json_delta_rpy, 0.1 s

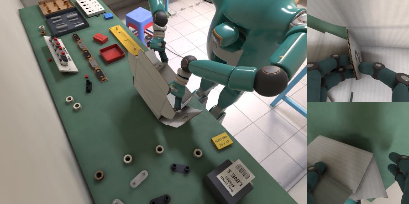R 457 -136 87, 44 48 -75, -86 0 -51, 113, tips 0 -68 144, 12 62 147, -12 63 147. L 544 77 39, 57 15 -81, 14 -99 -8, 0, tips 0 9 129, 12 -12 133, -12 -5 131. Base. Camera 842 425 751, -32 -48 -82, -83 56 -1

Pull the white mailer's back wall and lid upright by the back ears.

{"right": {"position": {"x": 0.5, "y": 0.2, "z": 0.0}, "grip": 0.79}}
